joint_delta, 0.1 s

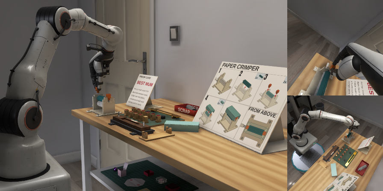R joints -35 27 75 17 69 -88, 540 489 130, 0 3 -100, 1 100 3, 3, tips 22 49 176, 23 83 178, 10 64 89, -14 60 80, -31 59 73. Torso joints 345. Camera -122 -1044 365, 51 84 -17, 85 -52 -1

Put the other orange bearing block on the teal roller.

R499503499501494506497t501509498i501491497m500499500r500500500l501500500
